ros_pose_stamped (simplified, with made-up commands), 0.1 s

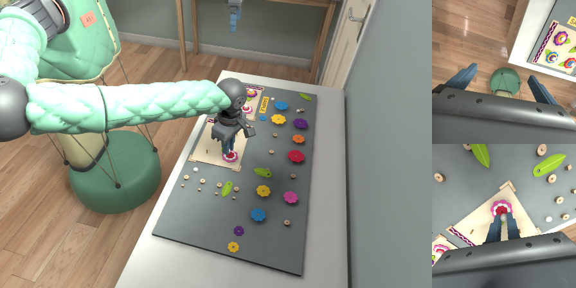R 745 -375 55, 0 0 -100, -44 -90 0, 13. L 668 176 208, 0 0 -100, 0 -100 0, 110. Camera 838 -1006 739, -14 68 -72, 98 21 0
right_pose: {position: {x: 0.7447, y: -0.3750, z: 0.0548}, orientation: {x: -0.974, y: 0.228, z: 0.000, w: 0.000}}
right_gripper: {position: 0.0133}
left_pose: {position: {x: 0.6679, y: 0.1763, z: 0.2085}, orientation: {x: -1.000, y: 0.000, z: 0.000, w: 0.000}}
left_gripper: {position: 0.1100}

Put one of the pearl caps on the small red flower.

right_pose: {position: {x: 0.7517, y: -0.3745, z: 0.0478}, orientation: {x: -0.974, y: 0.228, z: -0.001, w: 0.000}}
right_gripper: {position: 0.0000}
left_pose: {position: {x: 0.6682, y: 0.1764, z: 0.2082}, orientation: {x: -1.000, y: 0.000, z: 0.000, w: 0.000}}
